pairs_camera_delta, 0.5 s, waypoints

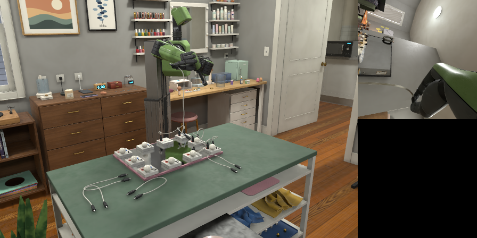R -12 -227 1201, -90 22 -38, 29 -34 -89, 0, tips 14 35 124, 16 57 126, 7 44 66, -10 42 59. Base. Camera 1415, -2 -96 -29

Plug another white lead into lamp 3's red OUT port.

position x=+5 y=-1 z=+2 rotation rx=+0.1 ry=+0.0 rz=-4.5 grip=-1 thumb thumb_x=+1 thumb_y=+8 thumb_z=-2 index index_x=+1 index_y=-7 index_z=-2 middle middle_x=+0 middle_y=+0 middle_z=+0 ring ring_x=+0 ring_y=+0 ring_z=+0 | base forward=+0 left=+0 turn_left=+0.0
